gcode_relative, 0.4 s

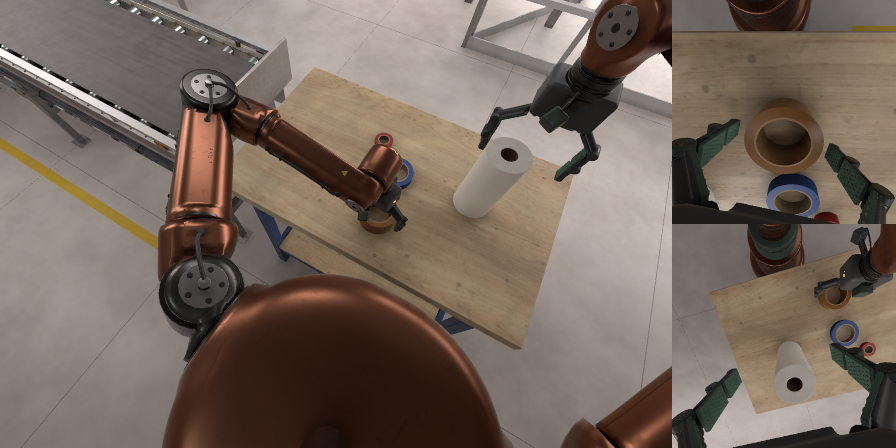R 582 -94 331, 0 0 -100, 0 100 0, 138. L 495 131 37, 16 -4 -99, 25 97 0, 134. Camera 81 31 817, 37 22 -90, 50 -86 0

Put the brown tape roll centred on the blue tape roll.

T2 G91 G1 X0.7 Y-0.4 Z-3.7 A0.3 B-0.3 C0.0 S93.7
